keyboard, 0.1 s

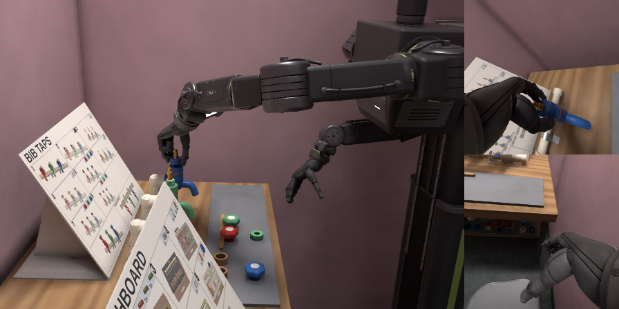R 231 595 1328, 8 84 -53, -88 31 36, 81, tips 13 -10 103, 18 89 104, 3 90 105, -11 90 102, -24 88 86. L -132 430 1180, 2 100 -2, 76 -3 -65, 35, tips 13 -16 104, 20 -63 105, 5 -63 105, -8 -34 52, -18 -33 47. Camera 570, 1 33 94, 100 -3 0

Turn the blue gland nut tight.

L> q12 x1 middle 0 2 0 ring 0 1 2 little 0 0 2
